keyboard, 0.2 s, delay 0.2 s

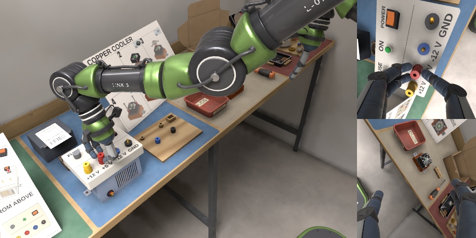R 341 486 913, -44 81 39, -21 -51 83, 126, tips 0 -75 146, 12 74 147, -12 74 147. L -252 561 553, -19 97 13, 79 23 -56, 18, tips 0 18 145, 12 -17 146, -12 -17 146. Base. Camera 703, -4 63 78, 100 7 0

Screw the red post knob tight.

L> f1 w2 q22 z3
